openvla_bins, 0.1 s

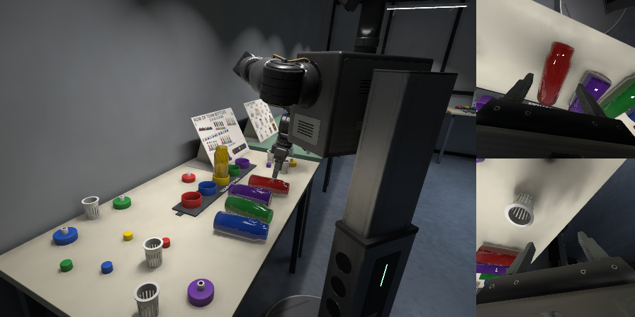R 312 -30 1326, 8 100 -2, 94 -7 33, 84. L 167 55 1125, -17 91 39, -33 32 -89, 84. Base. Camera 537, 4 -94 -34

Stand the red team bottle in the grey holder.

128 128 128 128 128 128 195 128 128 128 128 129 129 195 128 128 128
